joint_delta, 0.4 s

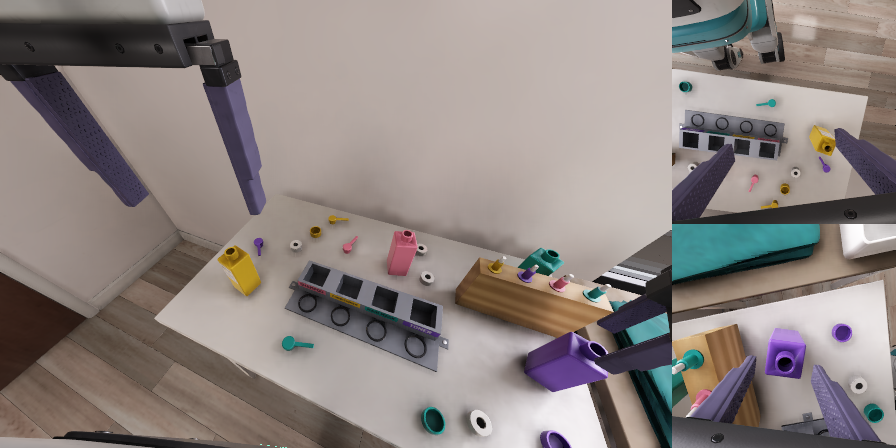R joints 128 97 -125 122 -92 95 153, 318 -434 184, 0 0 -100, -81 59 0, 71. L joints 149 42 -110 110 137 -98 63, 327 179 440, 0 0 -100, 0 100 0, 128. Torso joints 395. Base. Camera 151 8 587, 71 7 -71, 10 -100 0

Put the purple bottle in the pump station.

R409495486495454406492500 L500500500499500500500500 B500500500
